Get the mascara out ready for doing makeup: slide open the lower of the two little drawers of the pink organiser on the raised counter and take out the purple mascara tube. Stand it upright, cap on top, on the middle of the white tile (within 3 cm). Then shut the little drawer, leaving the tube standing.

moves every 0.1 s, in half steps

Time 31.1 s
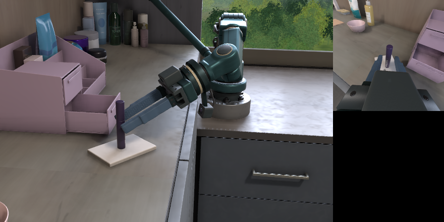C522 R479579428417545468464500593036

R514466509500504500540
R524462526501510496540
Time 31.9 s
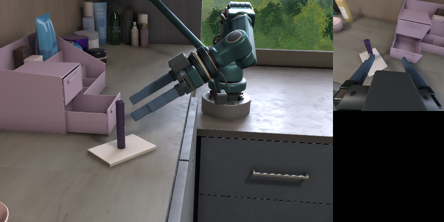C522 R483578446415553493492501600080

R471532577502538489500
R471528565502532491500
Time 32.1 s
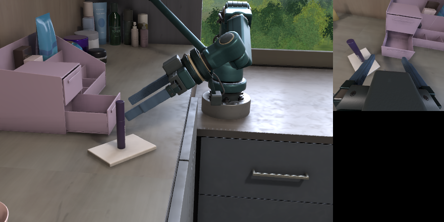C522 R480581452417556502503501600080

R476522550501524494500
R486512529501514496500
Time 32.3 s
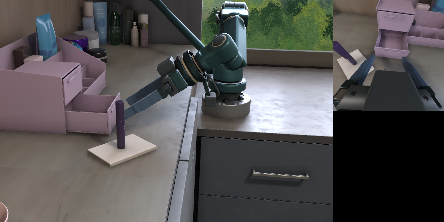C522 R478583456418557508510500600080

hold
hold
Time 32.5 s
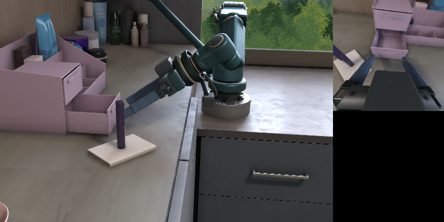C522 R478583457419558509511500599080

R498500500
hold
R498500500
R488500500
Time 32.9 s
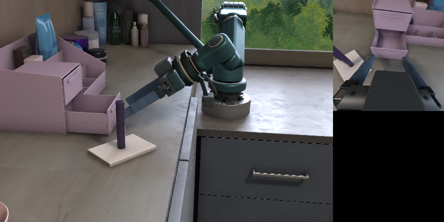C522 R478583458419558509511500599080

R478500502
R466500503
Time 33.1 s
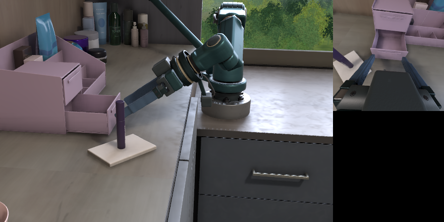C522 R476583458419558509511500599080

R458500505
R446500505
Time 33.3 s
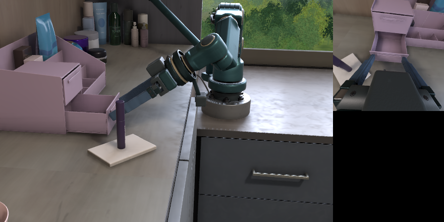C522 R473583458419558509511500599080

R434500507
R424500509
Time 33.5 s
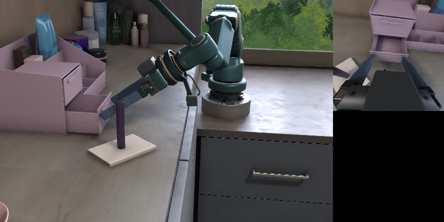C522 R469583458419558510511500599080

R420500510
R428500509
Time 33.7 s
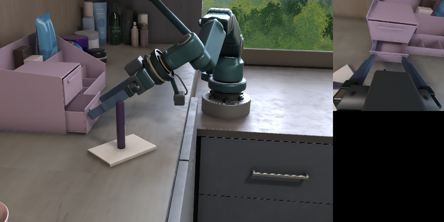C522 R461583459419558510512500599080

R440500506
R458500503
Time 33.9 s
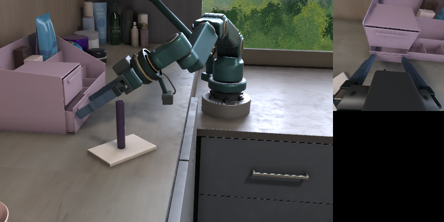C522 R455583460419558510512500599080

R470500502
R484500501
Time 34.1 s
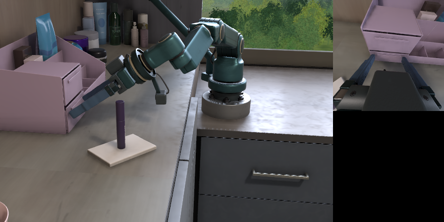C522 R453583460419558510511500599080

hold
hold
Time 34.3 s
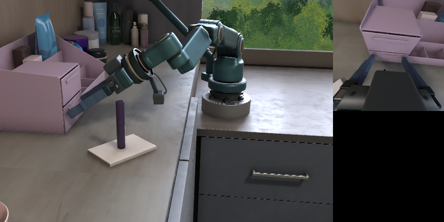C522 R452583461419558510511500599080

hold
R517488494500502500500
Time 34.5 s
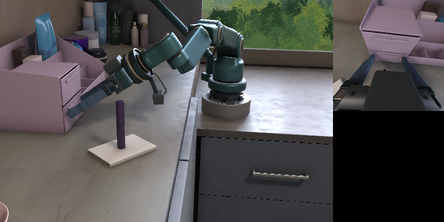C522 R452583461419558510512500599080

R535474493
R547462490
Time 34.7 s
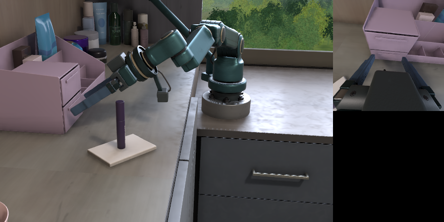C522 R454581460419558510512500599080

R545458493
R530468496
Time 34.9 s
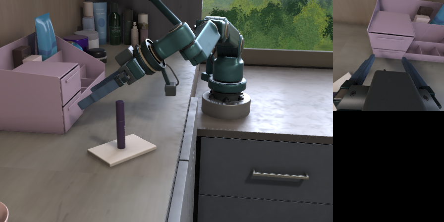C522 R459577459419558510512500599080

hold
hold
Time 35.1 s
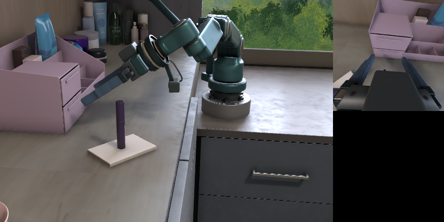C522 R460576459419558510512500599080

R502500500
hold
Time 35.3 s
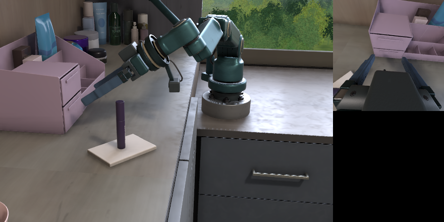C522 R460576459419558510512500599080

hold
hold
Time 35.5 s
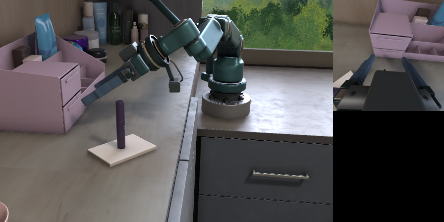C522 R460576459419558510512500599080

hold
hold
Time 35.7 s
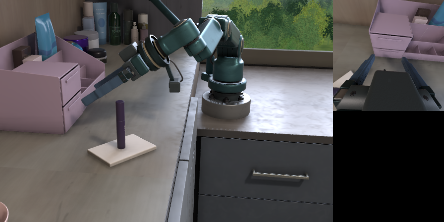C522 R460576459419558510512500599080

hold
hold
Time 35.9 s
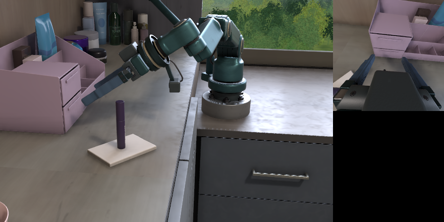C522 R460576459419558510512500599080

done
